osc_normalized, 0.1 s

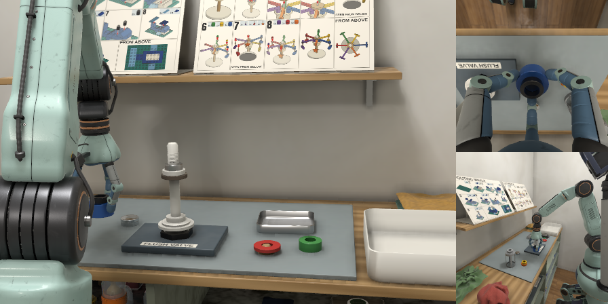R 361 139 114, 0 0 -100, 41 91 0, 48, tips 0 -32 146, 29 17 146, -27 15 146. Base. Camera -663 -463 450, 94 29 -20, 29 -96 -3

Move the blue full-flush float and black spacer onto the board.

[-0.019, 0.029, -0.118, 0.000, 0.000, 0.000, 0.53, 0.000, 0.000, 0.000, 0.000, -0.009, 0.002, 0.006, 0.007, 0.001, 0.000, 0.000, 0.000]
